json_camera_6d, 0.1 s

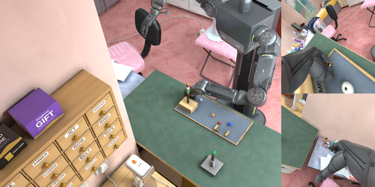R 65 -384 1792, 14 64 76, -83 49 -26, 81, tips 13 -10 103, 18 89 104, 3 90 105, -11 90 102, -24 88 86. L 315 24 1811, 9 68 73, 61 55 -58, 4, tips 14 -27 90, 15 -50 91, 6 -37 58, -8 -34 51, -18 -33 47. Base. Camera 1433, -14 -64 -76
{"right": {"position": [0.065, -0.384, 1.792], "rotation": [0.535, 0.593, -0.602, -0.833, 0.489, -0.258], "gripper": 0.081, "thumb": [0.013, -0.010, 0.103], "index": [0.018, 0.089, 0.104], "middle": [0.003, 0.090, 0.105], "ring": [-0.011, 0.090, 0.102], "little": [-0.024, 0.088, 0.086]}, "left": {"position": [0.315, 0.024, 1.811], "rotation": [0.791, -0.492, 0.364, 0.606, 0.546, -0.578], "gripper": 0.004, "thumb": [0.014, -0.027, 0.090], "index": [0.015, -0.050, 0.091], "middle": [0.006, -0.037, 0.058], "ring": [-0.008, -0.034, 0.051], "little": [-0.018, -0.033, 0.047]}, "base": [0.000, 0.000, 0.000]}

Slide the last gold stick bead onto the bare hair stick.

{"right": {"position": [0.065, -0.384, 1.792], "rotation": [0.535, 0.593, -0.602, -0.833, 0.489, -0.258], "gripper": 0.081, "thumb": [0.013, -0.010, 0.103], "index": [0.018, 0.089, 0.104], "middle": [0.003, 0.090, 0.105], "ring": [-0.011, 0.090, 0.102], "little": [-0.024, 0.088, 0.086]}, "left": {"position": [0.315, 0.024, 1.811], "rotation": [0.791, -0.492, 0.365, 0.606, 0.546, -0.579], "gripper": 0.000, "thumb": [0.014, -0.030, 0.089], "index": [0.016, -0.046, 0.090], "middle": [0.006, -0.037, 0.054], "ring": [-0.008, -0.035, 0.049], "little": [-0.018, -0.034, 0.045]}, "base": [0.000, 0.000, 0.000]}
